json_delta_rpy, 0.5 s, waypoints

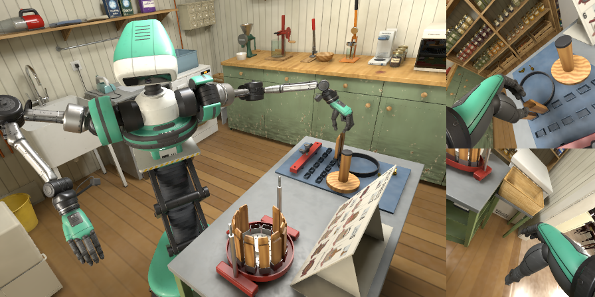R 367 -346 136, 0 -1 -100, 96 26 0, 96, tips 15 -12 123, 21 105 125, 4 106 125, -12 107 122, -28 104 102. L 258 785 186, 0 0 -100, -90 -44 0, 24, tips 15 -27 125, 24 -67 125, 7 -67 125, -10 -40 66, -21 -39 59. Base. Camera 1110 -140 808, -81 30 -50, 41 91 -10

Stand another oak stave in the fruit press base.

{"right": {"position": {"x": 0.1, "y": 0.0, "z": 0.0}, "thumb": {"thumb_x": -0.2, "thumb_y": 0.3, "thumb_z": 0.1}, "index": {"index_x": 0.0, "index_y": 0.8, "index_z": -0.1}, "middle": {"middle_x": -0.5, "middle_y": -0.5, "middle_z": 0.2}, "ring": {"ring_x": -0.1, "ring_y": -0.4, "ring_z": 0.1}, "little": {"little_x": 0.0, "little_y": -0.1, "little_z": 0.0}}, "left": {"position": {"x": 1.8, "y": 0.6, "z": -51.3}, "rotation": {"roll": 0.5, "pitch": -0.2, "yaw": -0.5}, "grip": 0.13, "thumb": {"thumb_x": 0.0, "thumb_y": -7.0, "thumb_z": -1.0}, "index": {"index_x": 0.0, "index_y": 6.6, "index_z": 0.1}, "middle": {"middle_x": -0.5, "middle_y": 5.2, "middle_z": 0.0}, "ring": {"ring_x": 0.0, "ring_y": 0.0, "ring_z": 0.1}, "little": {"little_x": 0.7, "little_y": 0.0, "little_z": -0.8}}, "base": {"forward": 0.1, "left": 0.0, "turn_left": 0.0}}
